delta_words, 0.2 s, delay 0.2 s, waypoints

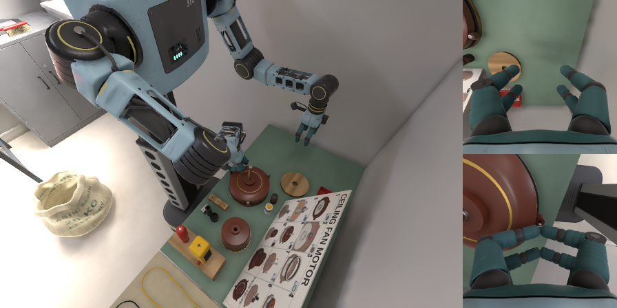R -7 746 498, 0 100 0, -93 0 36, 0, tips 19 -7 109, 19 8 109, -19 6 108, -19 -6 108. L 287 631 573, 0 100 0, 59 0 81, 60, tips 18 38 131, 19 -39 131, -19 -38 131, -19 38 131. Base. Camera 1583, -2 79 61, 100 2 0

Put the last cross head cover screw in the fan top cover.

R down 8 near 2 cw 1t500501499i500495497m500498499r500502499 L right 0 tipaway 0 close 1t500500500i500500500m500501500r500499499 B500500500
